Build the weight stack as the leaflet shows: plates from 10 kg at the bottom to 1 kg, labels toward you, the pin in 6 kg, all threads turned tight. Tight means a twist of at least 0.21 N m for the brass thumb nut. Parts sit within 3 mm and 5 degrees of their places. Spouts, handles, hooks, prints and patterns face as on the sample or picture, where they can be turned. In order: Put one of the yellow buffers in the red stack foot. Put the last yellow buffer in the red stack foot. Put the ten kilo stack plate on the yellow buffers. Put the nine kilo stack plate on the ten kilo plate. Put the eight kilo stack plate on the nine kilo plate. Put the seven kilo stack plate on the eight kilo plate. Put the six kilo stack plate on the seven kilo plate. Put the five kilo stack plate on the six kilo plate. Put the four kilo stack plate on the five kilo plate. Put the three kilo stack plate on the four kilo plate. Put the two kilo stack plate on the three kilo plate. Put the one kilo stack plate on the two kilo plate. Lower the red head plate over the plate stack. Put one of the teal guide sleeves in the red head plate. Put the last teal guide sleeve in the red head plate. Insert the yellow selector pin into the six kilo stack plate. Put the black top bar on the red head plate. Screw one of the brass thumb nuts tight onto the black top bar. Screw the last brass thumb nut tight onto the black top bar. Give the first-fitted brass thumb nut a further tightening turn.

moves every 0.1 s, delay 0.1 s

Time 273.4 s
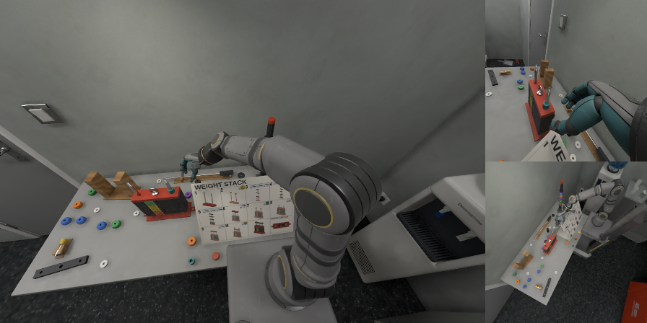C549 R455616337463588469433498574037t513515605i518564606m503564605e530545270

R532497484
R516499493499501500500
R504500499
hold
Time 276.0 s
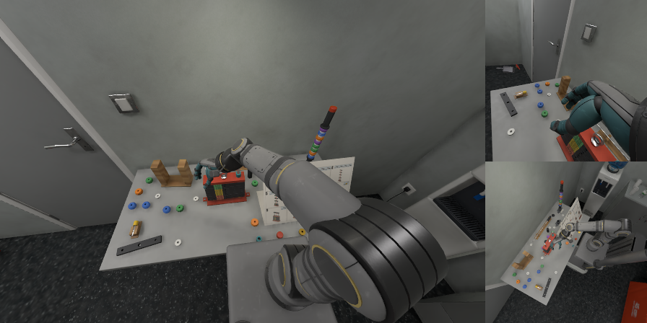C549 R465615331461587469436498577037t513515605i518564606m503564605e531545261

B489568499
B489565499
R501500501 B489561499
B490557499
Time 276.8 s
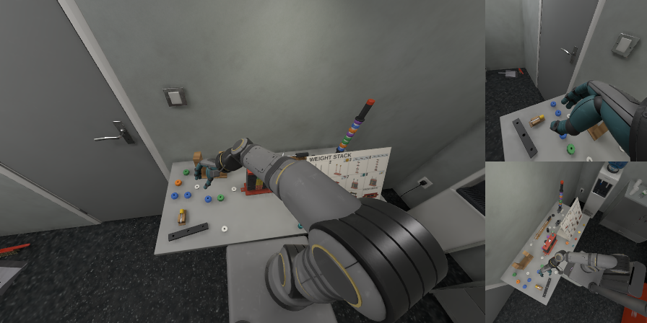C549 R465615331461587469436498577037t513515605i518564606m503564605e531545261

B495527500
B496519500
B498511500
hold
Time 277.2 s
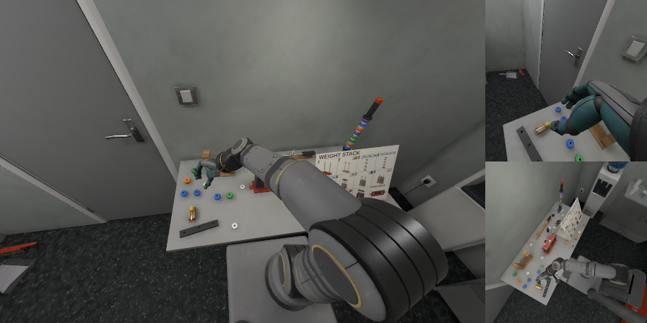C549 R465615331461587469436498577037t513515605i518564606m503564605e532545261

hold
hold
hold
R502501501t500501500i500499500m500499500
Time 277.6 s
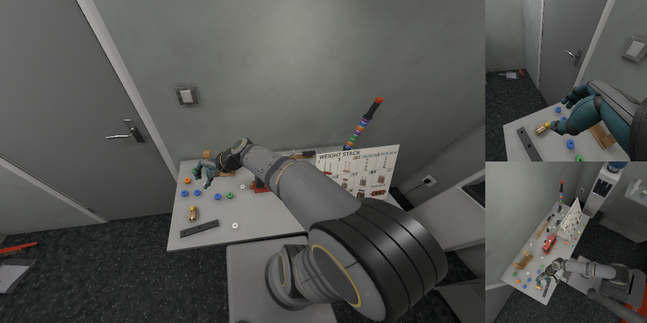C549 R465615331461587469436498577037t513515605i518564606m503564605e531545261

R512505505t500497500i500503500m500503500
R524511510
R538519516499500500500
R548524519
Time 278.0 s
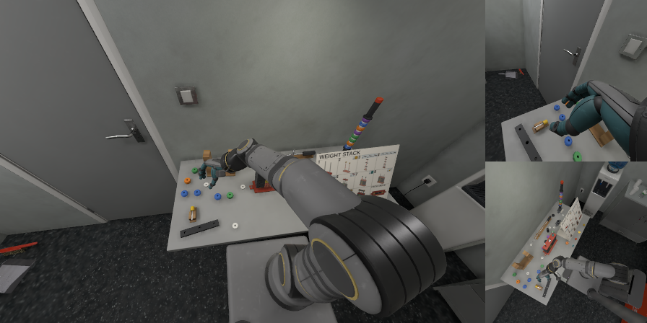C549 R472618334461587469436498577042t513512605i518567606m503567605e531545263

R553527521499499500500
R555528521
R556528519499500499500
R556529516499502499500
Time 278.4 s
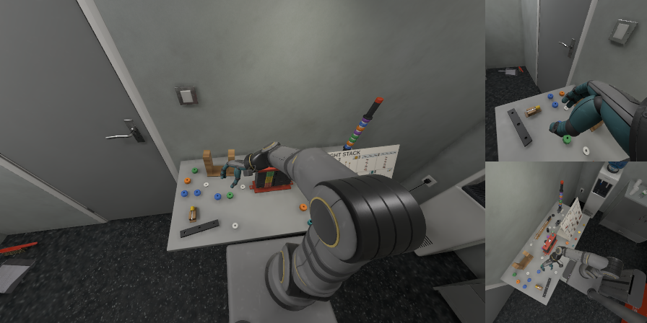C549 R491628341461586468435499576042t513512605i518567606m503567605e534546273

R556529512499503500500
R557530508499504500500
R557530504499505500500
R557531501499506500500
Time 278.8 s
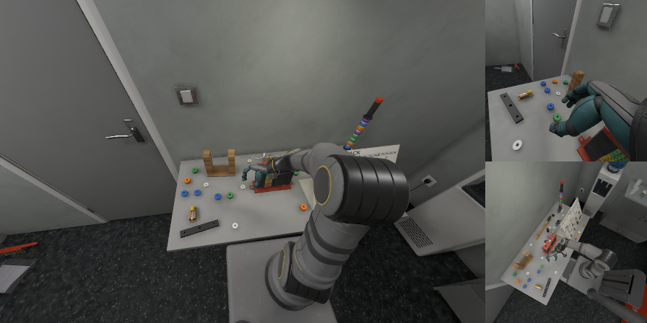C549 R512639344459586469439500579042t513512605i518567606m503567605e539548283

R557531497500508500500
R556531494500509500500
R556531491500510500500
R555532489499510500500
